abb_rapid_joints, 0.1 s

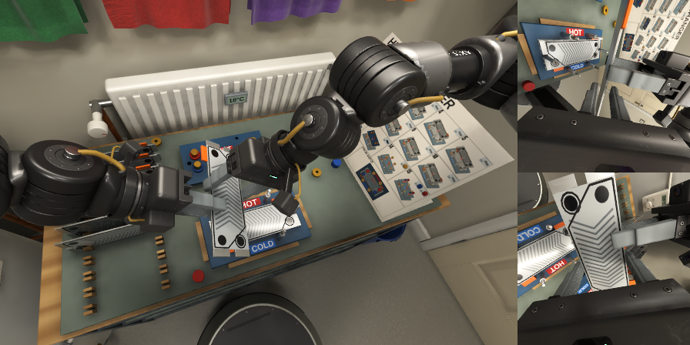R joints 82 24 -90 119 -52 -15 7, 448 19 225, 11 61 -79, 15 77 62, 75. L joints 78 43 -89 120 -40 11 156, 416 55 238, -14 -77 -62, -11 -61 79, 22. Torso joints 813. Base. Camera 267 73 638, 42 -25 -87, -32 -94 12
T_ROB_R: MoveAbsJ [82.4,24.5,-90.0,119.1,-52.4,-15.3,7.4], vmax, fine, tool0;
T_ROB_R: g_MoveTo 75.2;
T_ROB_L: MoveAbsJ [77.6,42.6,-89.5,119.8,-40.5,10.6,156.0], vmax, fine, tool0;
T_ROB_L: g_MoveTo 22.2;
Set_torso [813.0];
Set_base [0.0,0.0,0.0];

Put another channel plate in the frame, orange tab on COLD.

T_ROB_R: MoveAbsJ [80.7,27.4,-91.2,119.5,-51.7,-13.8,-0.3], vmax, fine, tool0;
T_ROB_R: g_MoveTo 66.2;
T_ROB_L: MoveAbsJ [80.5,46.5,-88.5,120.1,-43.0,15.7,154.3], vmax, fine, tool0;
Set_base [0.1,0.0,0.0];
